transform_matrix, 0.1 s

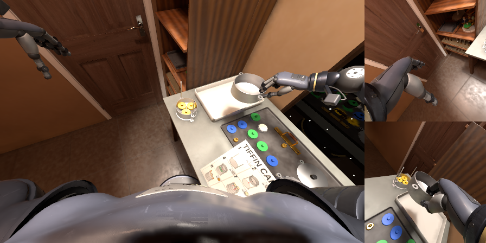R 480 -354 1091, 16 28 -95, 60 74 31, 0, tips 15 42 123, 22 54 125, 6 54 125, -10 42 56, -22 41 51. L 480 401 1242, 0 0 -100, -100 0 0, 96, tips 15 12 123, 21 -106 124, 4 -106 125, -13 -107 122, -28 -104 102. Base. Camera 118 -1 1484, 51 0 -86, 0 -100 0
right matrix: -0.784 0.600 0.159 0.480 0.619 0.736 0.276 -0.354 0.048 0.315 -0.948 1.091; gripper: 0.000; thumb: 0.015 0.042 0.123; index: 0.022 0.054 0.125; middle: 0.006 0.054 0.125; ring: -0.010 0.042 0.056; little: -0.022 0.041 0.051
left matrix: 0.001 -1.000 0.000 0.480 -1.000 -0.001 0.001 0.401 -0.001 0.000 -1.000 1.242; gripper: 0.096; thumb: 0.015 0.012 0.123; index: 0.021 -0.106 0.124; middle: 0.004 -0.106 0.125; ring: -0.013 -0.107 0.122; little: -0.028 -0.104 0.102
base: 0.000 0.000 0.000

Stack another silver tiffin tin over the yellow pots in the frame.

right matrix: -0.789 0.592 0.166 0.514 0.613 0.740 0.277 -0.311 0.041 0.320 -0.946 1.098; thumb: 0.021 0.078 0.102; index: 0.019 0.034 0.115; middle: 0.005 0.034 0.112; ring: -0.011 0.042 0.056; little: -0.021 0.041 0.051
left matrix: 0.001 -1.000 0.000 0.480 -1.000 -0.001 0.000 0.401 0.000 0.000 -1.000 1.242
